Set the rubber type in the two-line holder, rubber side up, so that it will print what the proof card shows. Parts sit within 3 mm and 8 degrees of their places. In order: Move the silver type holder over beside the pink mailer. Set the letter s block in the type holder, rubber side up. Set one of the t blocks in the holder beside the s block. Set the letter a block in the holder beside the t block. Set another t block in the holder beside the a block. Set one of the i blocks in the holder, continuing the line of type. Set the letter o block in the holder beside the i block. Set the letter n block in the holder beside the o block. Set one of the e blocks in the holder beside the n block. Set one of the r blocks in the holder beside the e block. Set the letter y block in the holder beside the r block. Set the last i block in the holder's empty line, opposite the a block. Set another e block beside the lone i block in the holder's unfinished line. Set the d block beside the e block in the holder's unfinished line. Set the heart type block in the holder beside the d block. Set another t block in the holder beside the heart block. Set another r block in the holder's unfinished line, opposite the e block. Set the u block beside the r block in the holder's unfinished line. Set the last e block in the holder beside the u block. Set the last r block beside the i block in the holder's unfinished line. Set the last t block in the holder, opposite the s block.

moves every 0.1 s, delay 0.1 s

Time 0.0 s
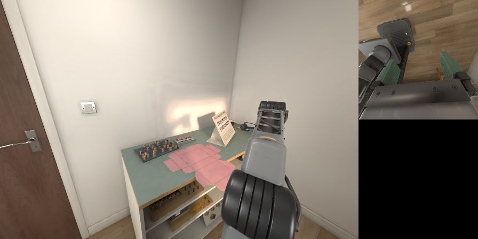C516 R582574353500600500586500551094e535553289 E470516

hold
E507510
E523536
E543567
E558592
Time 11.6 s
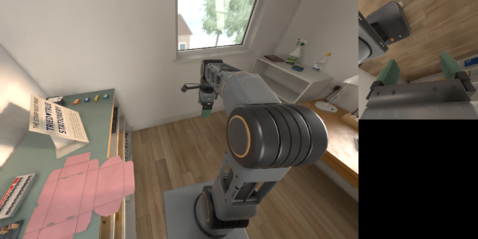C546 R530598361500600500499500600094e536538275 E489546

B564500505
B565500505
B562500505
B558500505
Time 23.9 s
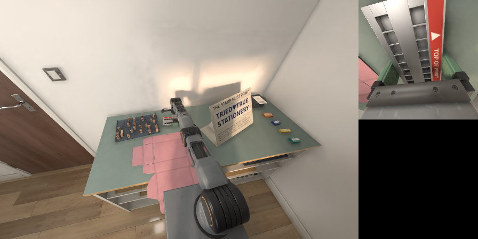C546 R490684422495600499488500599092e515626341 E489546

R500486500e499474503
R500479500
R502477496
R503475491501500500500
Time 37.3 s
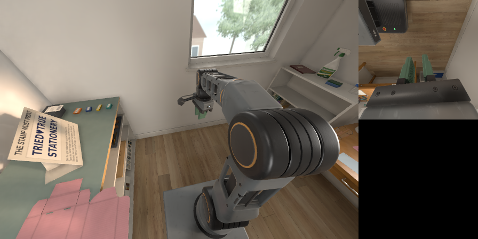C546 R526605356500600500461500592020e535538274 E489546

R499500500 B480502457
B482502462
B484502467
B486502473
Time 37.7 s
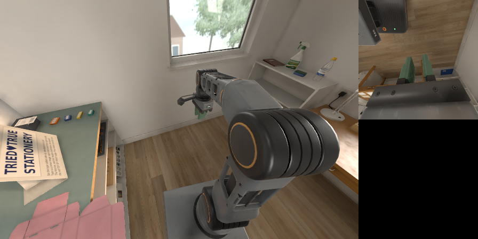C546 R526605356500600500461500592020e536538274 E489546

B489501479
R499500501 B492501483
B495501488
R499500500 B497501492
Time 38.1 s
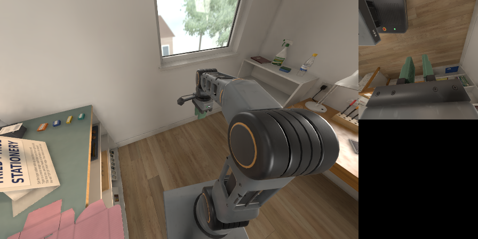C546 R526604356500600500461500592020e535538274 E489546

hold
hold
hold
hold
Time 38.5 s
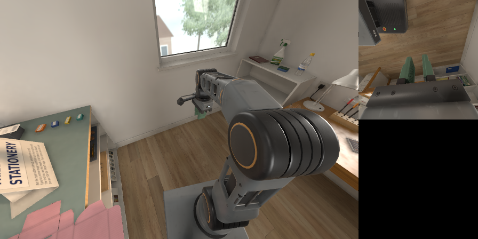C546 R526604355500600500461500592020e536538274 E489546

hold
hold
hold
hold
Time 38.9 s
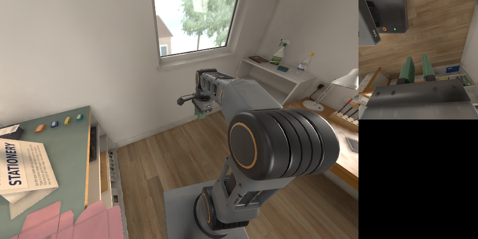C546 R526604355500600500461500592020e536538274 E489546

B500500500
B498500499
B494500498
B490500496
B486500497
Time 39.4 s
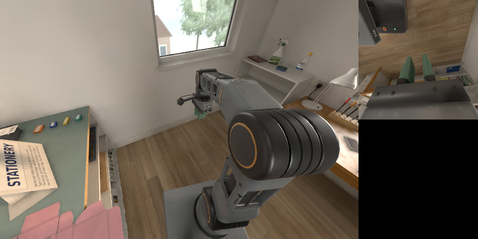C546 R526605355500600500461500592020e536538273 E489546

B481500495
B476500495
B472500494
B469500492
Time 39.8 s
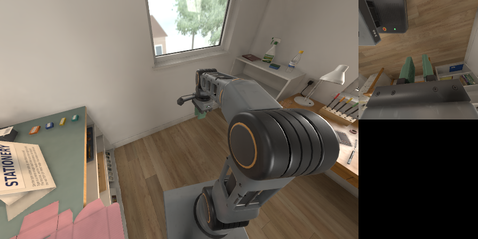C546 R526604355500600500461500592020e536538274 E489546

B465500490
B461500488
B457500486
B453500484
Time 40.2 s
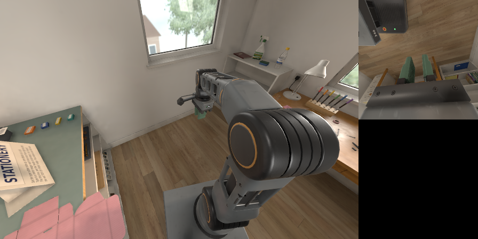C546 R526604355500600500461500592020e536538274 E489546

B450500481
B447500479
B444500476
B441500474
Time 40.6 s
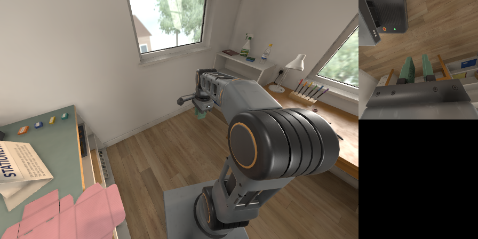C546 R526604355500600500461500592020e536538273 E489546

B439500472
B436501469
B434501468
R501500500 B432501467
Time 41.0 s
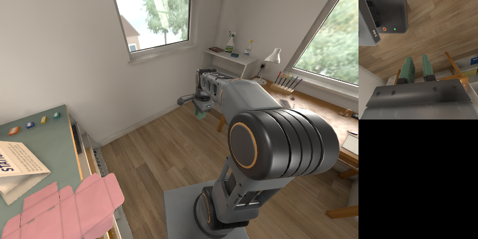C546 R526604355500600500461500592020e537538270 E489546

B430501467
R500500500 B429502465
B427502465
B427502466
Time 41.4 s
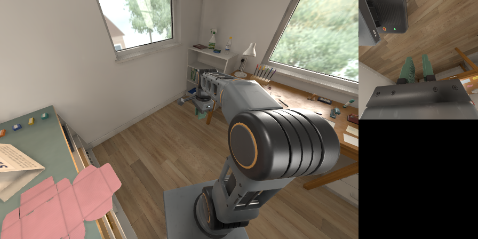C546 R526604356500600500461500592020e536538270 E489546

B425502466
B425502465
B425502465
B426502465
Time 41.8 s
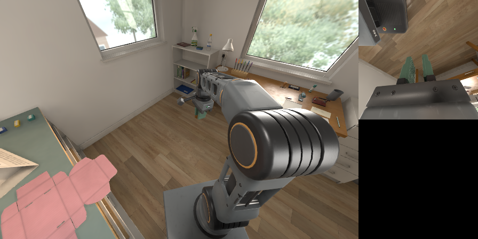C546 R526605356500600500461500592020e537538270 E489546

B426502466
B426502466
B426502466
B428502466
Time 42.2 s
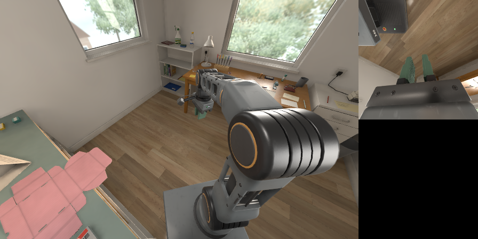C546 R526604356500600500461500592020e537538270 E489546

B429502467
B431502468
B433502469
B436502471
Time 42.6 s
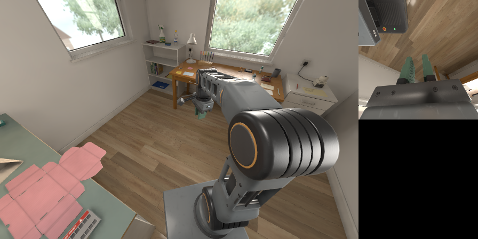C546 R526605355500600500461500592020e535538274 E489546

B438502472
B439502473
B443502475
B446502476
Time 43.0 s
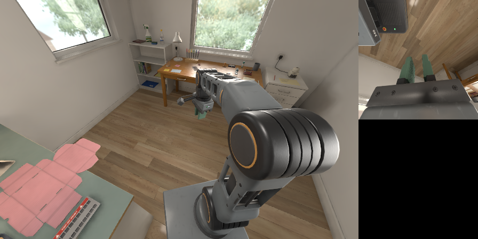C546 R526604356500600500461500592020e536538271 E489546

B449502477
B452501480
B456501482
R499500500 B460501482
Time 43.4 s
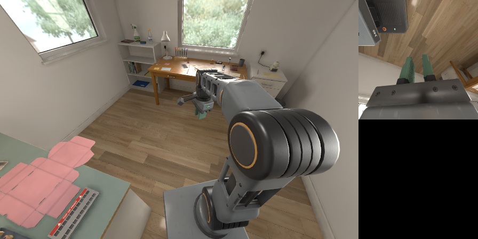C546 R526604356500600500461500592020e536538272 E489546

B463501483
B467501486
B471501488
B475501490
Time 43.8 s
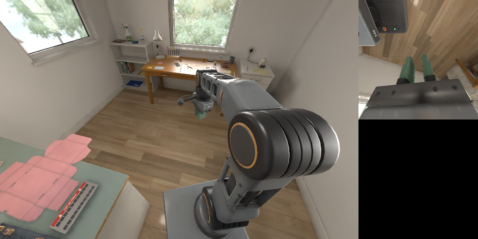C546 R526604356500600500461500592020e536538272 E489546

B480501492
B484501493
B488500495
B492500496
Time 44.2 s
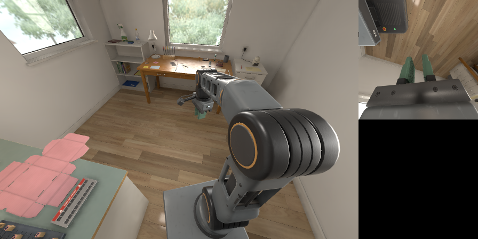C546 R526604355500600500461500592020e536538274 E489546

hold
B499500500
B499500507
B497500515
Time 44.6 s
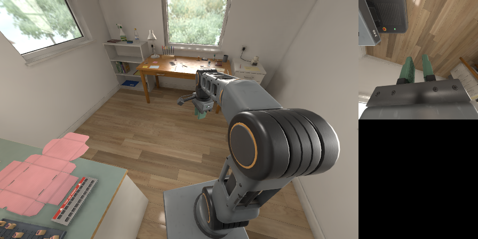C546 R526605355500600500461500592020e535538273 E489546

B496500524
B495500531
R499500500 B494500538
B492500543
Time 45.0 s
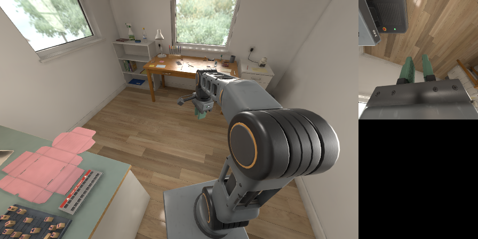C546 R526605355500600500461500592020e535538273 E489546

B491500549
B491500555
B490500561
B488500566
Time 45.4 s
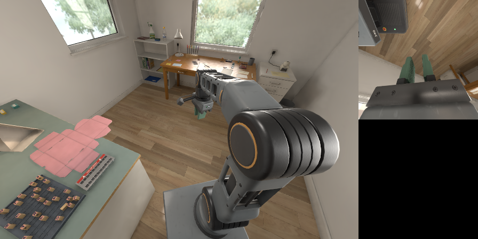C546 R526604355500600500461500592020e535538274 E489546

B487500571
B487499576
R499500500 B487499579
B486499582
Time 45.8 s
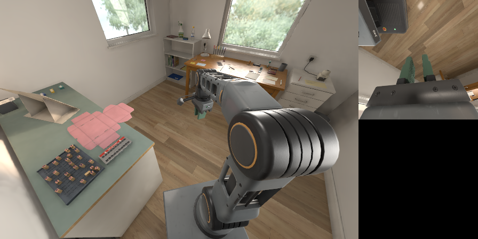C546 R526604355500600500461500592020e535538273 E489546

B485499584
B485499586
B485499587
B485499588
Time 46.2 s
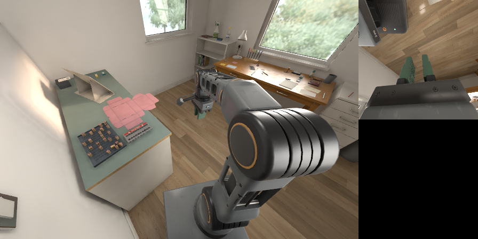C546 R525604355500600500461500592020e535538273 E489546

B485499587
B485499586
B485499584
B486499583
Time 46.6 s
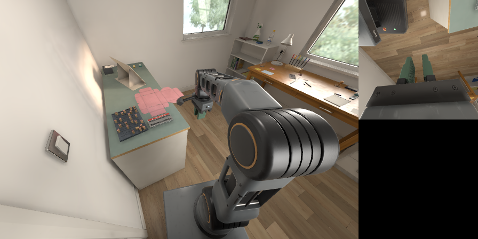C546 R525604355500600500461500592020e536538274 E489546

B486499580
B487499576
B487499573
B488499569
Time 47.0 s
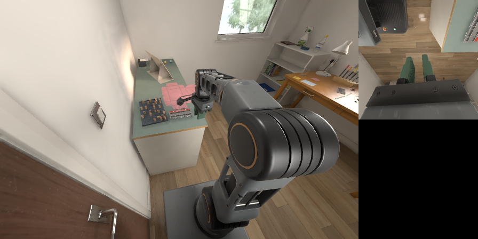C546 R525604355500600500461500592020e536538274 E489546

B489499563
B490499558
R501500501 B490499552
B492499545
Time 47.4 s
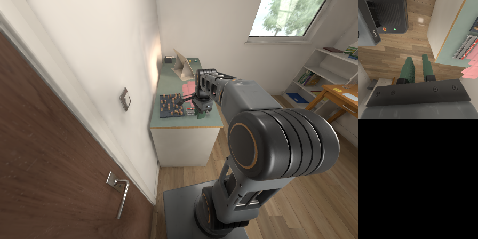C546 R525604355500600500461500592020e535538273 E489546

B493499538
B494500532
B495500525
B497500519
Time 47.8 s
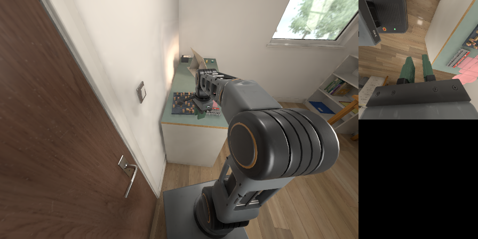C546 R526604356500600500461500592020e535538274 E489546

B498500512
R501500500
hold
hold
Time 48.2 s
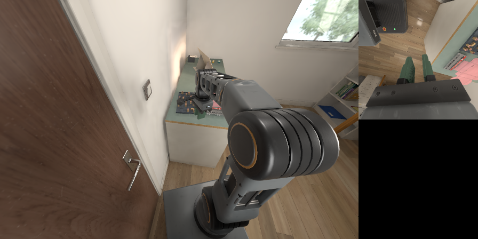C546 R526604355500600500461500592020e536538274 E489546

hold
hold
B502500499
B510500495
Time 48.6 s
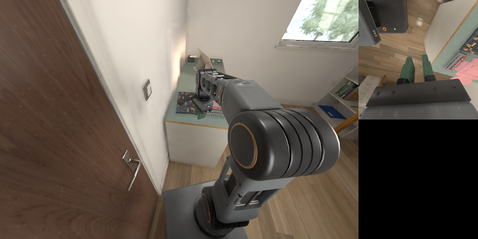C546 R526604355500600500461500592020e535538274 E489546

B522500489
B534499481
B545499474
B553498471
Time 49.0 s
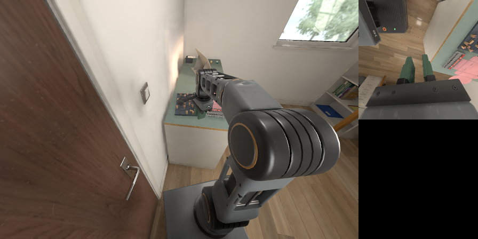C546 R526604356500600500461500592020e535538277 E489546

B559498470
R501500501 B563498468
B563498469
B562498468
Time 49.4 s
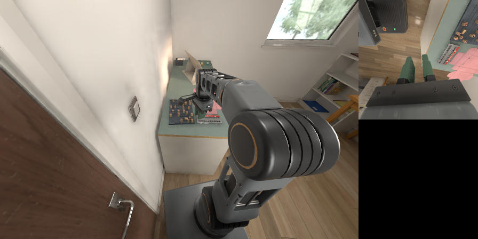C546 R526604356500600500461500592020e535538277 E489546

B558498470
B552499474
B543499479
B532499483
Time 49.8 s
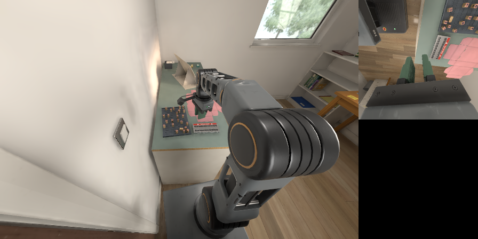C546 R526604355500600500461500592020e536538273 E489546

R500499498 B521499489
B509500497
hold
hold
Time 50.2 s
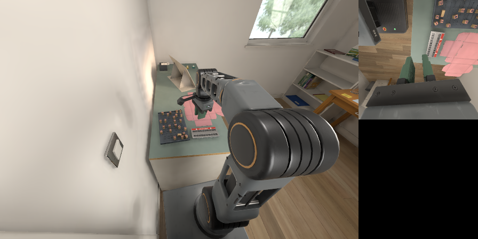C546 R526604355500600500461500592020e536538273 E489546

hold
hold
B504500498
B515500490
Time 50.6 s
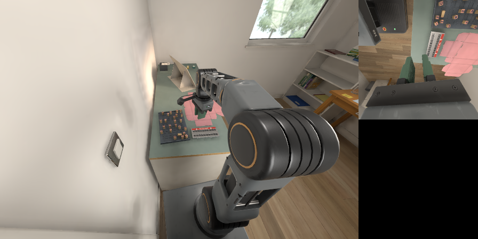C546 R526604356500600500461500592020e535538274 E489546

B531499479
R500501503 B543499469
B548499468
B544499471
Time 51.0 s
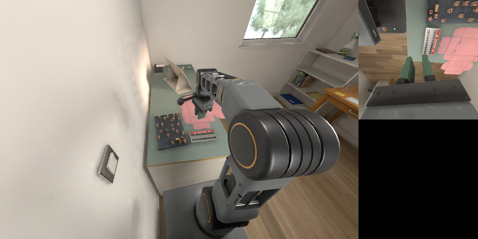C546 R526604356500600500461500592020e536538274 E489546

B534499477
B517500489
hold
hold
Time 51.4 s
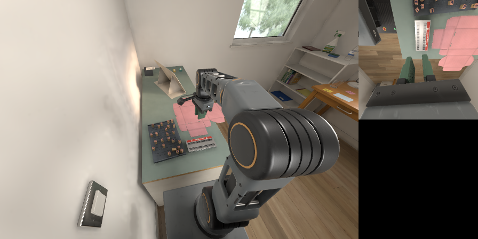C546 R526605355500600499461500592020e536538273 E489546

hold
hold
hold
R498501505500500501500
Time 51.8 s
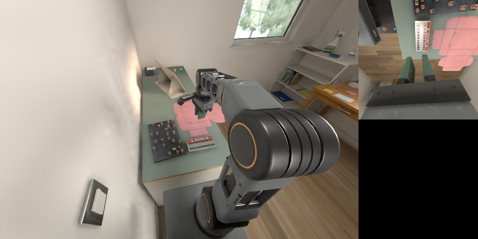C546 R526604355500600500461500592020e536538274 E489546

R494503513499499503500
R489506525498498506500
R485509535498498508500
R480512546497497511500
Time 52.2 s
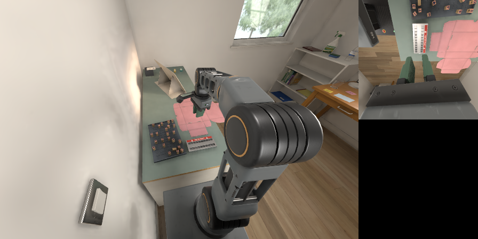C546 R523605361495600498460500591020e535539280 E489546

R477512551497496513500
R479511548498497512500
R482510541499498510500
R487507528499499507500
